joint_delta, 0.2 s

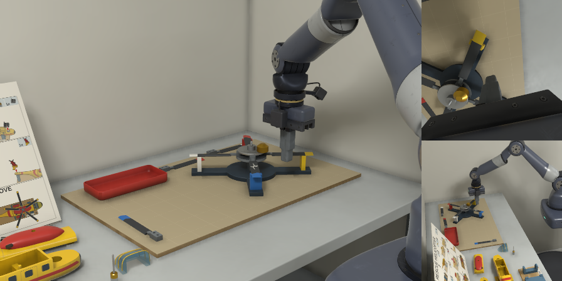R joints 16 57 63 0 60 -118, 608 -154 72, 1 0 -100, -98 -20 -1, 0. Torso joints 508. Base. Camera -384 719 533, 79 -53 -31, -56 -83 -1

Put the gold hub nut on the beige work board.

R500490495500515516540 B500500500
